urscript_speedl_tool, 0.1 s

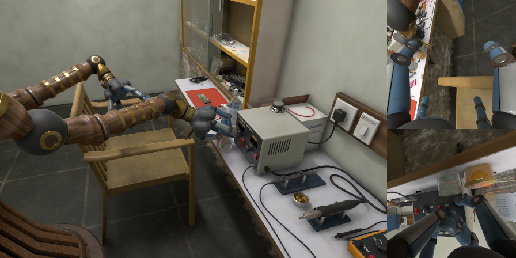R 153 535 783, 88 47 -1, 39 -72 58, 0, tips 0 34 115, 24 0 179, 0 -7 139, -25 0 180. L -237 517 908, 65 62 -45, -60 4 -80, 195, tips 0 110 179, 110 0 179, 0 -110 179, -110 0 179. Camera 609, 0 55 84, 100 0 0

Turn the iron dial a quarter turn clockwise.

speedl(in_tool([-0.038, -0.026, -0.124, -0.02, -0.17, -0.23]), a=5) # right
rq_move(255) # right
set_thumb([0.000, 0.005, 0.010]) # right
set_index([0.000, 0.000, 0.000]) # right
set_middle([0.000, 0.000, 0.000]) # right
set_ring([0.000, 0.000, 0.000]) # right
speedl(in_tool([0.000, 0.000, 0.000, 0.00, 0.00, 0.00]), a=5) # left
rq_move(0) # left
set_thumb([0.000, 0.000, 0.000]) # left
set_index([0.000, 0.000, 0.000]) # left
set_middle([0.000, 0.000, 0.000]) # left
set_ring([0.000, 0.000, 0.000]) # left
